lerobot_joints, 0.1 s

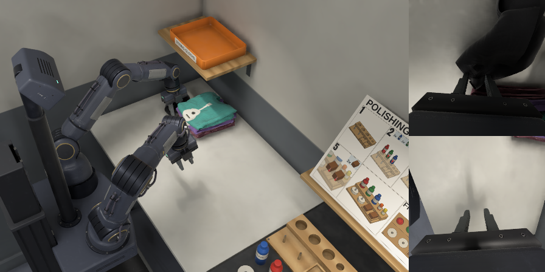R joints -2 10 28 109 -32 64 -49, 403 -130 157, 21 0 -98, 98 1 21, 32. L joints -13 50 -37 68 19 62 70, 599 265 16, 7 -14 -99, 100 1 7, 38. Torso joints 400. Base. Camera -160 -1043 1404, 40 57 -72, 83 -55 3
{"right_j1.pos": -1.6, "right_j2.pos": 9.9, "right_j3.pos": 27.7, "right_j4.pos": 109.2, "right_j5.pos": -31.6, "right_j6.pos": 64.1, "right_j7.pos": -49.2, "right_grip.pos": 30, "left_j1.pos": -13.0, "left_j2.pos": 50.1, "left_j3.pos": -37.1, "left_j4.pos": 68.3, "left_j5.pos": 18.6, "left_j6.pos": 62.5, "left_j7.pos": 70.4, "left_grip.pos": 35, "t1.pos": 399.7, "forward.pos": 0.0, "left.pos": 0.0, "turn_left.pos": 0.0}

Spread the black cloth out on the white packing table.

{"right_j1.pos": -1.6, "right_j2.pos": 9.9, "right_j3.pos": 27.7, "right_j4.pos": 109.1, "right_j5.pos": -31.5, "right_j6.pos": 64.2, "right_j7.pos": -49.2, "right_grip.pos": 30, "left_j1.pos": -12.8, "left_j2.pos": 50.3, "left_j3.pos": -37.0, "left_j4.pos": 68.4, "left_j5.pos": 18.7, "left_j6.pos": 62.1, "left_j7.pos": 70.3, "left_grip.pos": 29, "t1.pos": 399.4, "forward.pos": 0.1, "left.pos": 0.2, "turn_left.pos": 0.0}
